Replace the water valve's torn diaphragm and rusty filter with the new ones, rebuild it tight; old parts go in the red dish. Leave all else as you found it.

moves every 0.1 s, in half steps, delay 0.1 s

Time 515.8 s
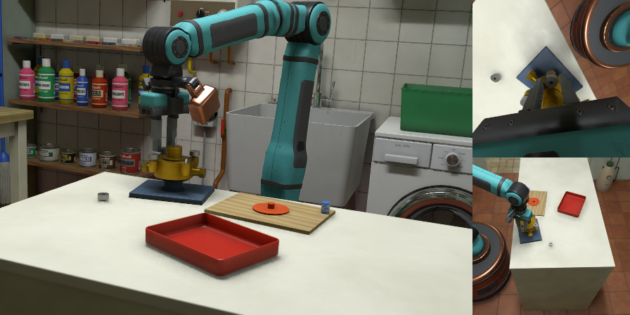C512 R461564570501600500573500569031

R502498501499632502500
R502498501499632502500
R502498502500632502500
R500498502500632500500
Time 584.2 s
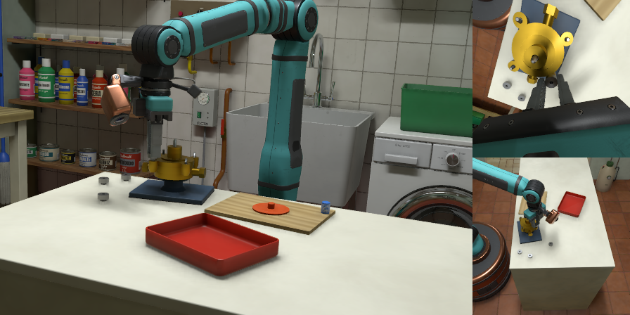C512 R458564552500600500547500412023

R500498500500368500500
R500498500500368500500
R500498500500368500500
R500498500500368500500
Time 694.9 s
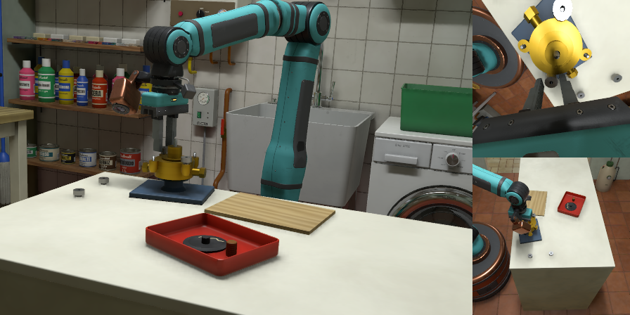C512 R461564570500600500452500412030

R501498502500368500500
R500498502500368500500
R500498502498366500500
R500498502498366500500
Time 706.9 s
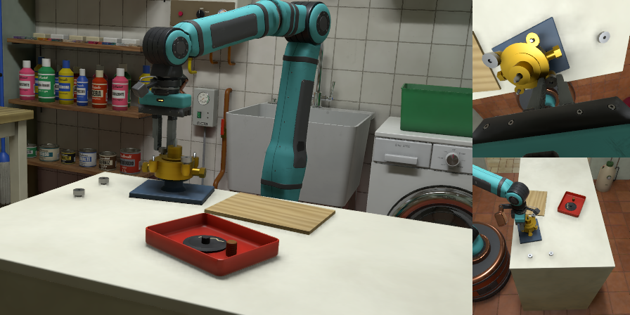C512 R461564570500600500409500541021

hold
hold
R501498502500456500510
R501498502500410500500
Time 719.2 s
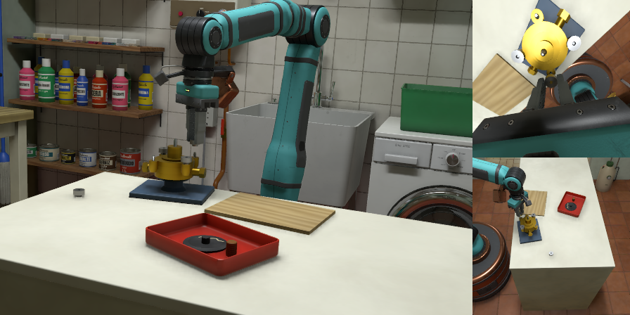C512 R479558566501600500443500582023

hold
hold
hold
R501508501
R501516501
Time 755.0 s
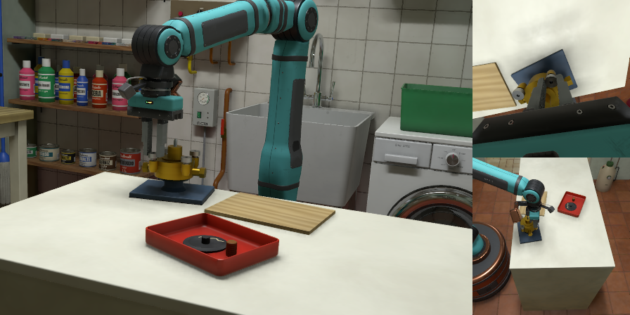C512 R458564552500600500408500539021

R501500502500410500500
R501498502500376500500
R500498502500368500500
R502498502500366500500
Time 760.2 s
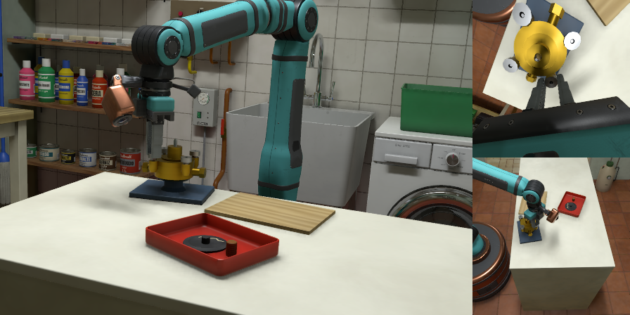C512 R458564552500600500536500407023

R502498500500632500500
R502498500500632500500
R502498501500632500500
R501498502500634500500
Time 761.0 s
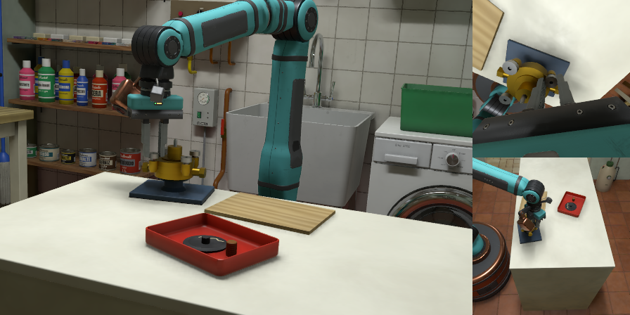C512 R458564552500600500408500461023

R502498500500612500500
R502498502500570500500
hold
hold
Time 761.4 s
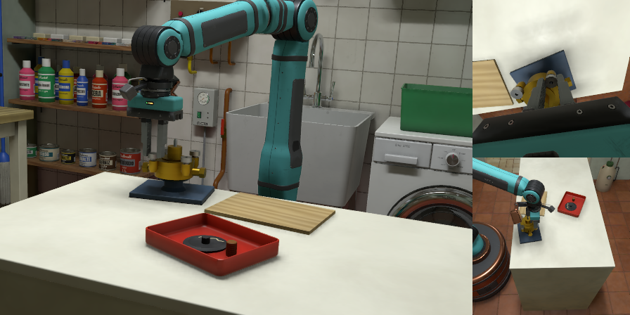C512 R458564552500600500407500538023

hold
R503498501500454500510
R503498501500408500508
R503498501500374500500
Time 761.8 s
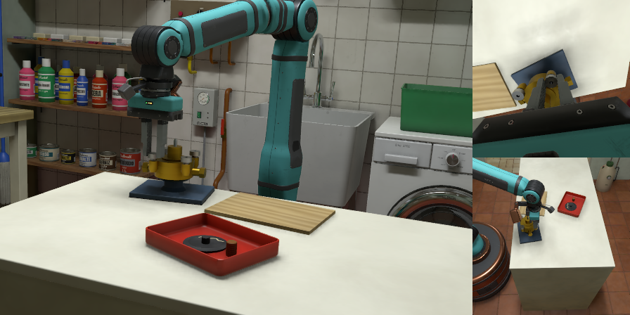C512 R458564552500600500408500540023

R500498502500368500500
R500496502500368500500
R500496502500368500500
R502498501500368500500
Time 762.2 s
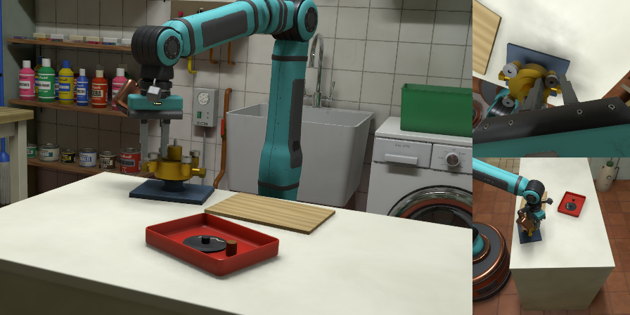C512 R458564552500600500409500459031

R502498501500368500500
R501498501499368501500
R501498502498368501500
R501498502498366501500
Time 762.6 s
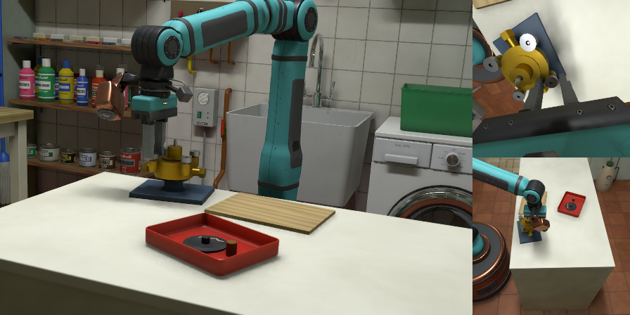C512 R458564552500600501468501405031

R500498502500366500500
R500498502500368500500
R502498501500368500500
R502498501498368499500
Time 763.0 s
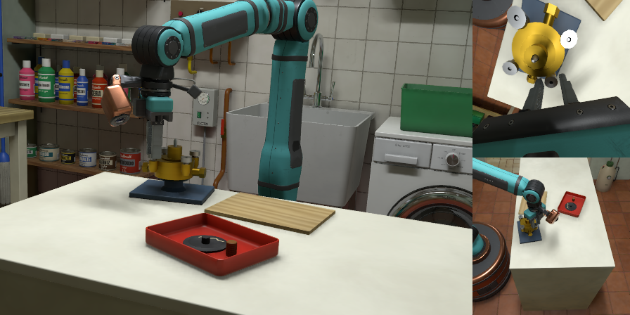C512 R458564552500600500538500408031

R502496501498368499500
R501496502499368498500
R501498502500368500500
R501498502500368500500
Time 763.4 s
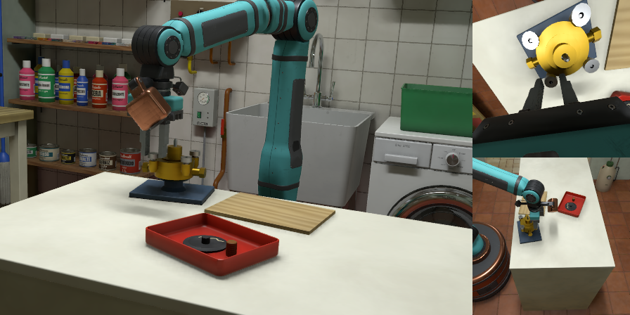C512 R458564552500600500597500474031

R500498502500368500500
R502498502500368500500
R502498501500368500500
R502498501500368500500
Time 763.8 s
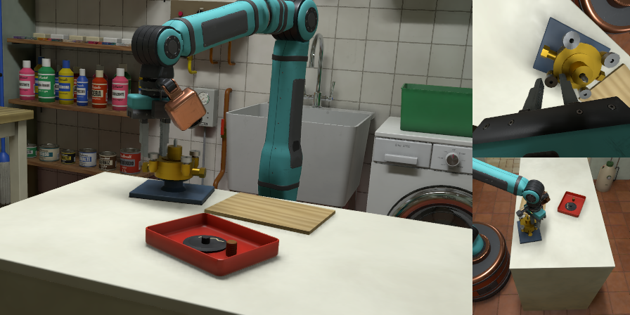C512 R458564552500600500585500552031

R500498500500368500500
R501498502500368500500
R501498502502368499500
R502498502502368500500
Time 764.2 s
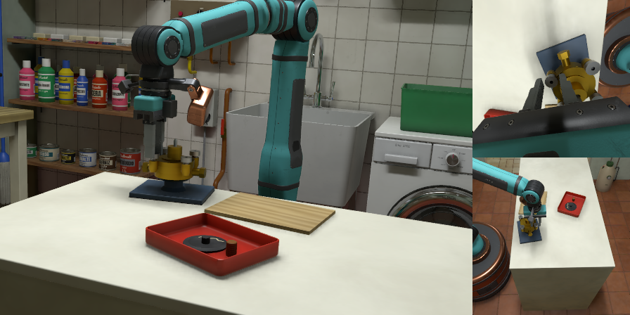C512 R458564552500600499520501598031

R500498500500368500500
R502498500500388500500
R501498503500430500500
hold
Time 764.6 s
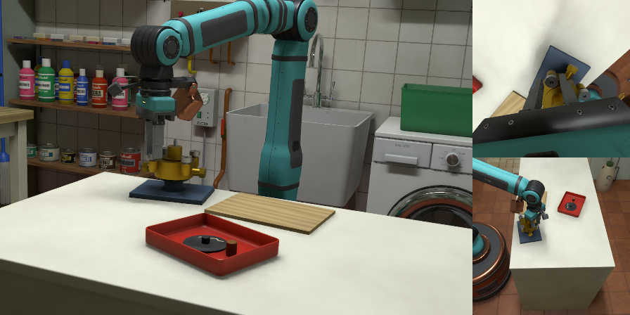C512 R458564552501600500445500583031

hold
hold
R501498501500546500469
R501498501500590500500
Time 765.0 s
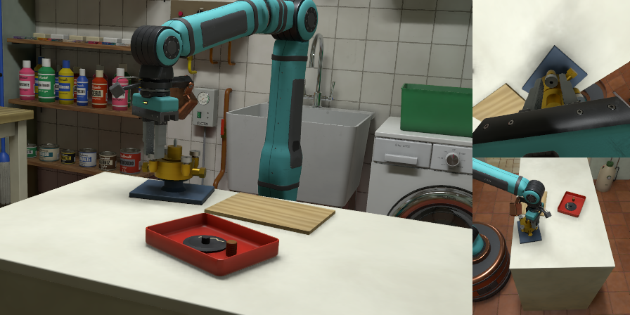C512 R458564552501600500434500575031

R502498501500626500500
R502498501500632500500
R500498500500632500500
R500498502500632500500
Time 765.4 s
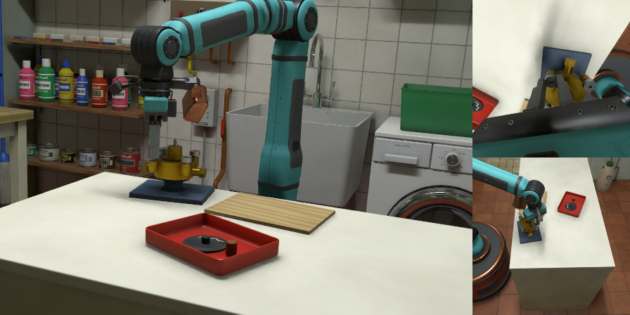C512 R458564552501600500482500598022

R500498502500632500500
R501498502500634500500
R501498502500632500500
R501498501500632500500
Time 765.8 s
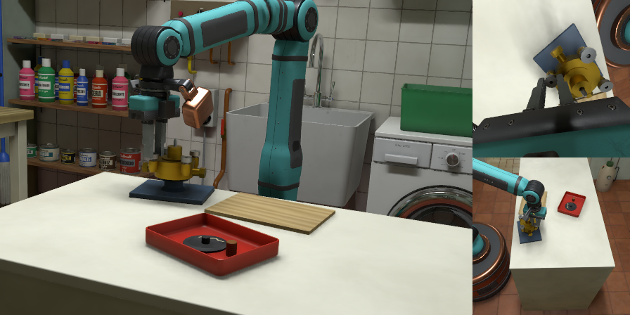C512 R458564552500600499567500574022

R502498501500632500500
R501498503500632500500
R501498502500632500500
R502498502500632500500
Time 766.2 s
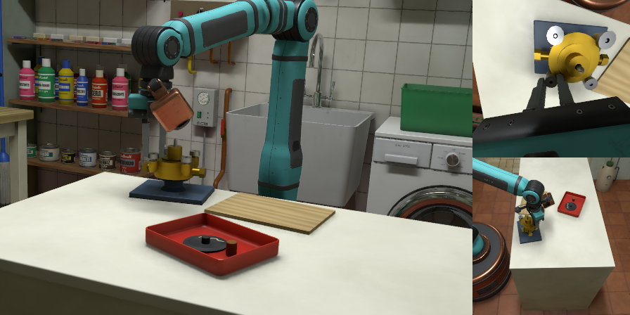C512 R458564552500600499599500512022

R500498502500634500500
R501498502500634500500
R501498502500632500500
R501498501500632500500
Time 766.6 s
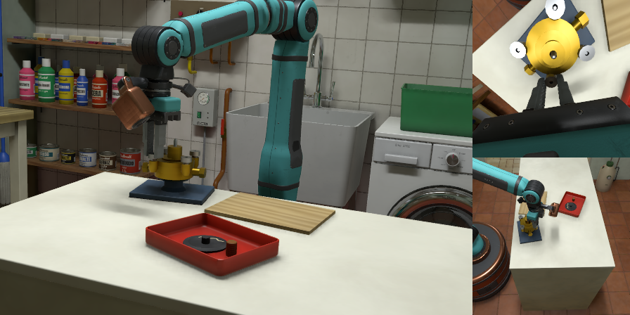C512 R458564552500600500577500436022

R502498501500632500500
R501498503500632500500
R502498502500632500500
R502498502500632500500
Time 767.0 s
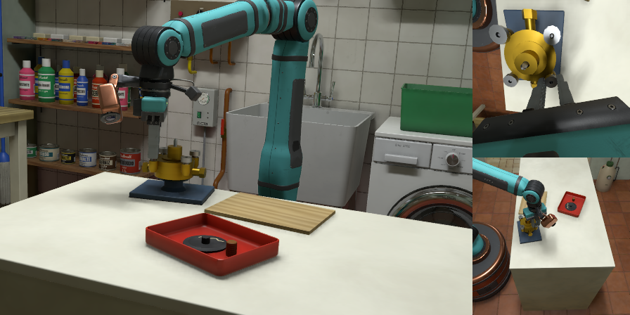C512 R458564552500600500496500400022

R502498501500632500500
R503498501500632500500
R501498502500632500500
R502498501500634500500
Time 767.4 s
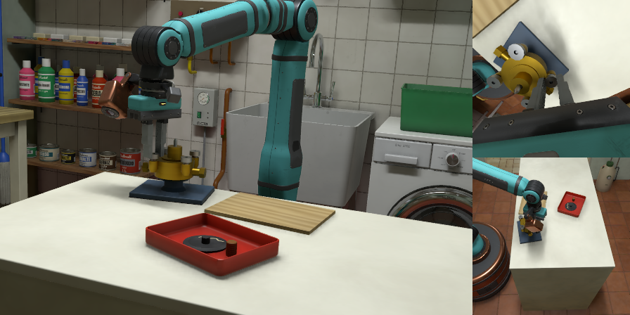C512 R458564552500600500424500434022

R502498501500634500500
R502498501500632500500
R502498500500612500500
R502498500500568500500
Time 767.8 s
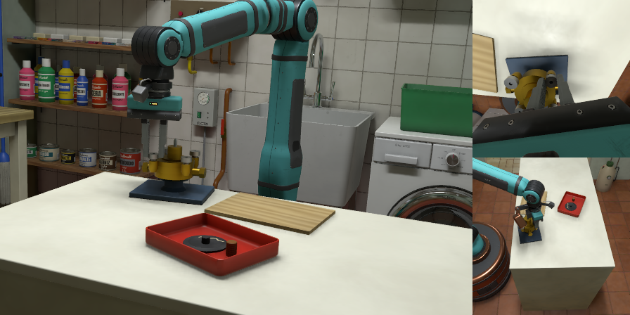C512 R458564552500600500400500501022

R501498502500528500500
hold
hold
R501496502500454500510
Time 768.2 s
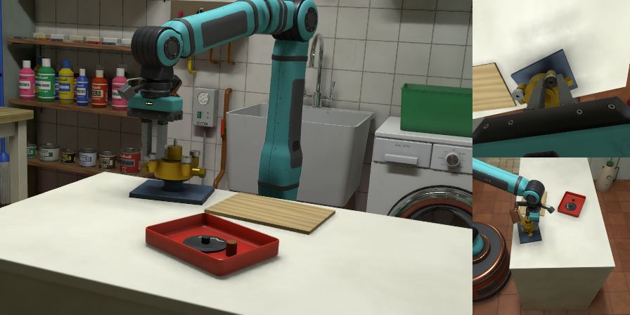C512 R458564552500600500408500540022

R501496502500410500509
R502498499500376500500
R502498500500368500500
R502498500500368500500
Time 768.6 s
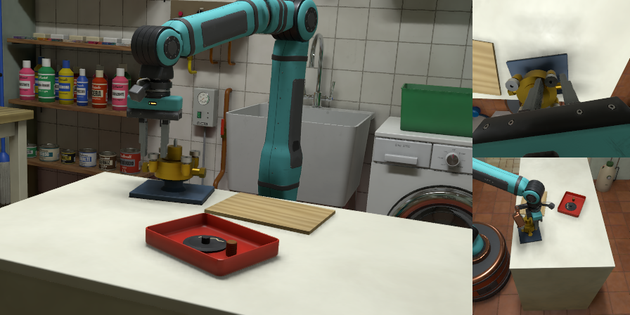C512 R458564552500600500400500498032

R502498502500366500500
R501498503500368500500
R500498503500368500500
R501498501499368501500
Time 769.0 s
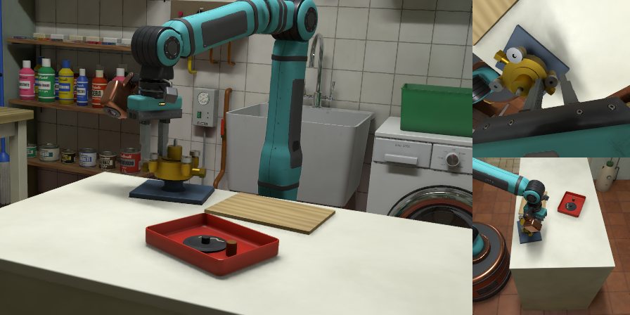C512 R458564552500600501426501433031

R501498502497368499500
R501498502498368501500
R500498502500368500500
R502498500500368500500
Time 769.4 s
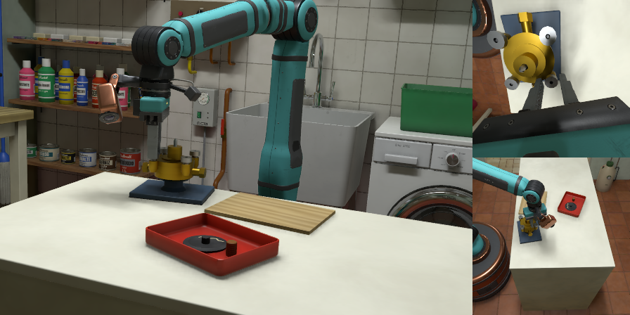C512 R458564552500600500508500400031

R502498501500368500500
R502498501498368499500
R500496503498368499500
R500496503500368500500
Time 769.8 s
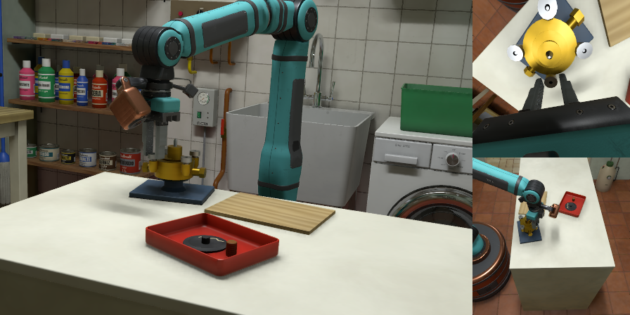C512 R458564552500600500578500437031

R501498502500368500500
R502498501500366500500
R502498502500366498500
R500498502500368500500
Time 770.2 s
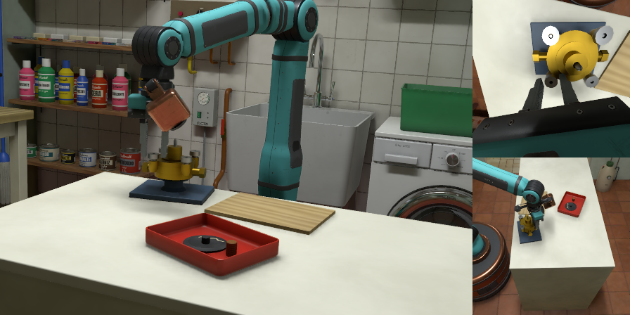C512 R458564552500600500599500514031

R500498500500368500500
R500498500500368500500
R501498501500368500500
R501498502500368500500
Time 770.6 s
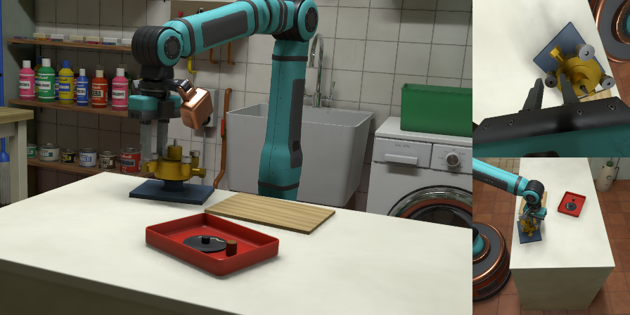C512 R458564552500600500565500576031

R501498502500368500500
R502498502502368500500
R502498502502368500500
R502498500500388500500
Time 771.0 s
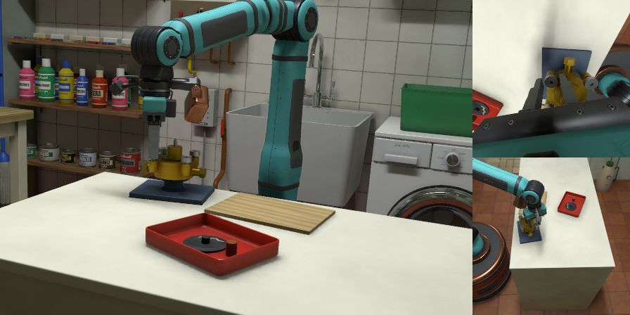C512 R458564552500600500480500598031

R502498501500430500500
hold
hold
hold
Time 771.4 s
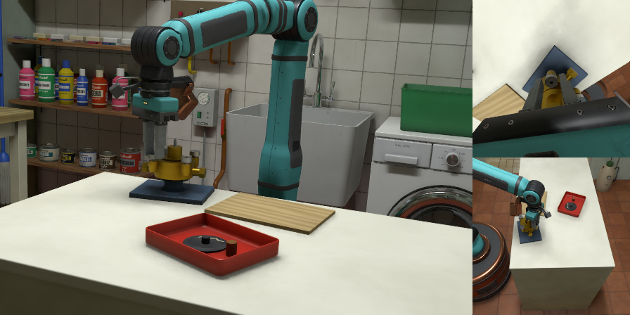C512 R458564552501600500434500575031

R500496503500548500485
R500498503500592500500
R499498502500628500500
R500498500499634502500
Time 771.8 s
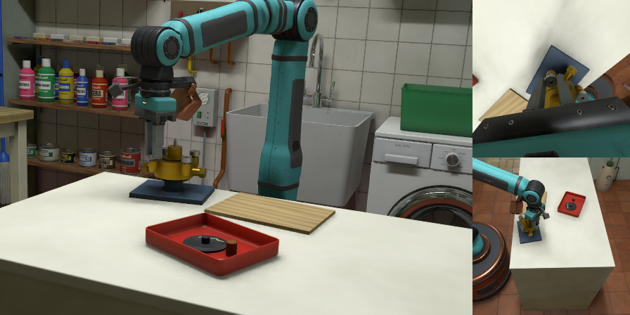C512 R458564552501600500453500589022

R499498502499636502500
R502498502500634500500
R502498502500634500500
R501498502500634500500
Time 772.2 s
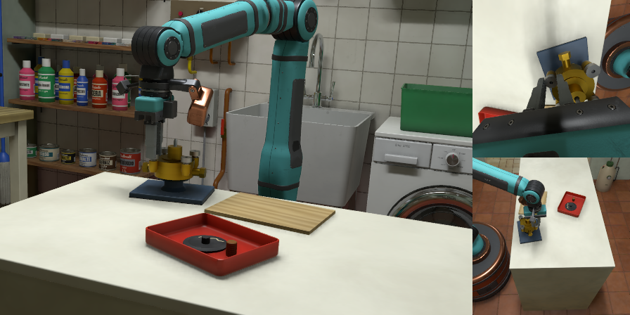C512 R458564552500600500534500594022

R501498502500636500500
R501498501500636500500
R502498501500634500500
R502498501500634500500
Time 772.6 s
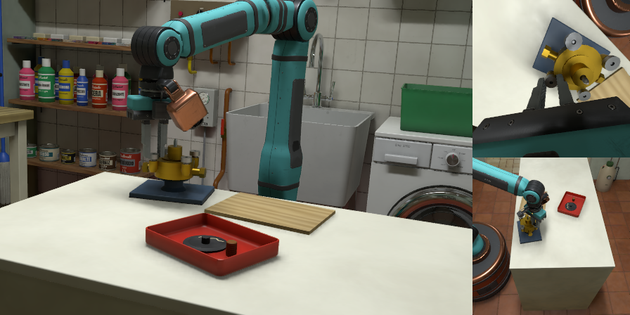C512 R458564552500600500588500548022

R502498502500634500500
R500498502500634502500
R500498502500634502500
R501498502501634502500
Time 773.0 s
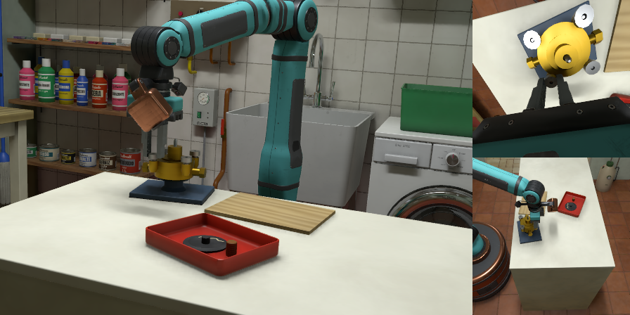C512 R458565552500600500595500468022

R501498502501636502500
R501498501500634500500
R501498503499634502500
R499498502501634503500
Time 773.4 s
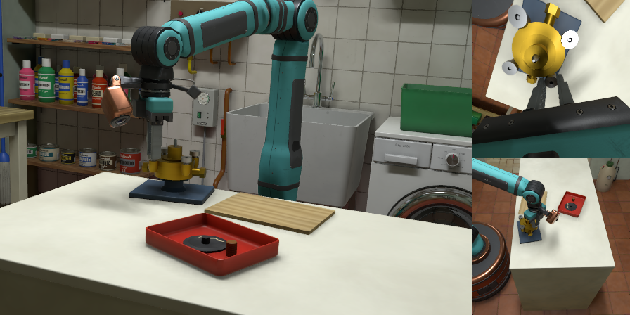C512 R458565552500600500530500405022

R500498502502636500500
R500498502502636500500
R501498502500634500500
R501498502501630502500
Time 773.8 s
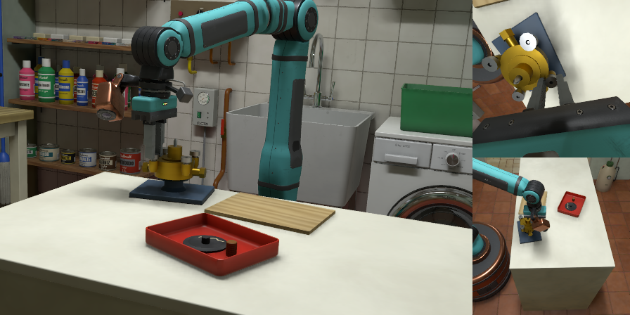C512 R458565552500600500450500413022

R501498501501612501500
R500498503500586500500
R501498503500550500500
R501498503500524500500
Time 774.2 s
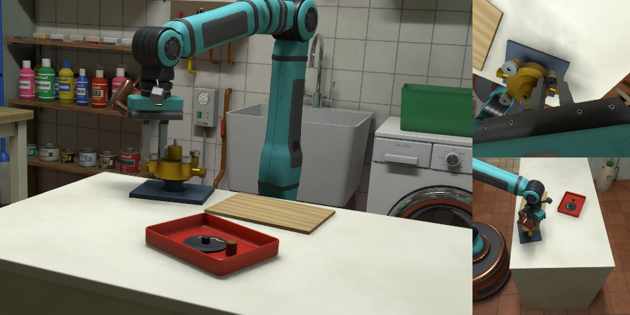C512 R458565552500600500406500466022

hold
hold
hold
R501498502500522500500
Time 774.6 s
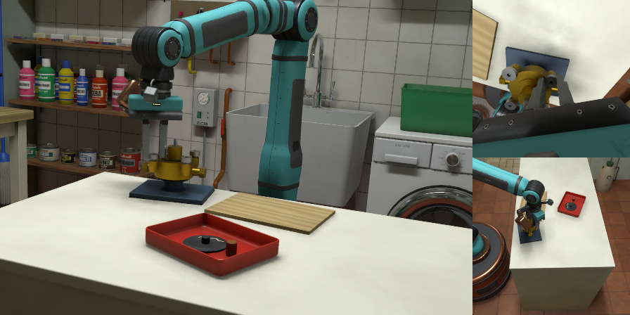C512 R458565552500600500403500476022

R501498502500540500500
R502498502500540500500
hold
hold
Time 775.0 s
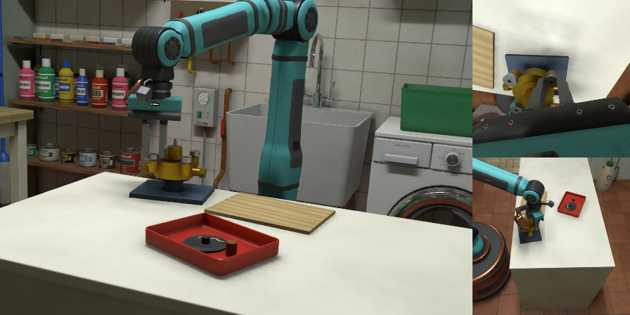C512 R458565552500600500400500493022

hold
R500498500500502500515
hold
hold
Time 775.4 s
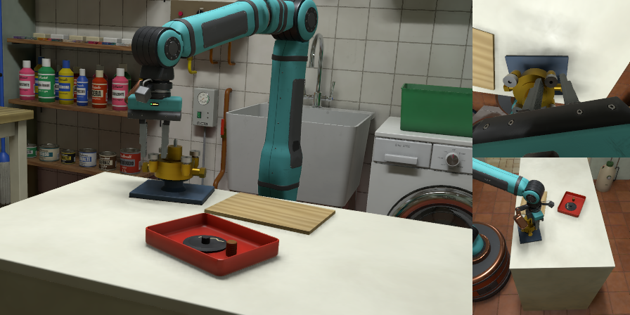C512 R458565552500600500400500495037

R502498502
R502494502
R502482502
R502466502
R502436502
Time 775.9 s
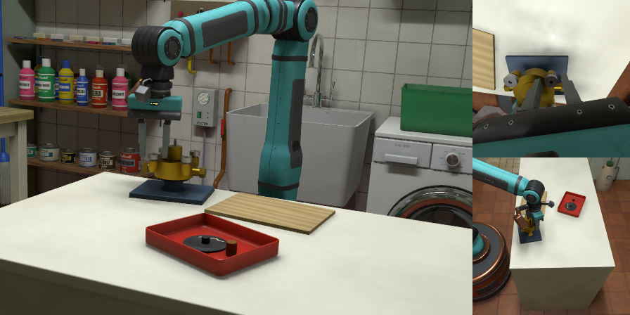C512 R458564552500600500400500495037

R502412502
R500394500
R500394500
R500412500
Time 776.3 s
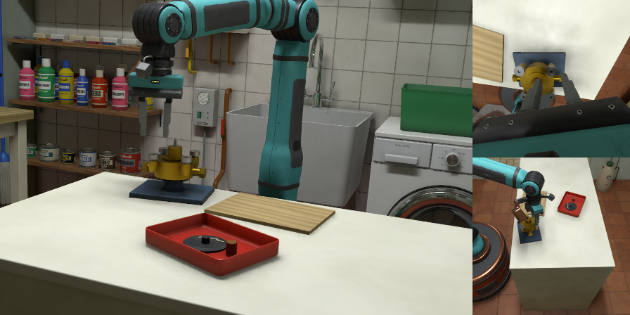C512 R458550552500600500400500495037

R502438502
R502466502
hold
hold
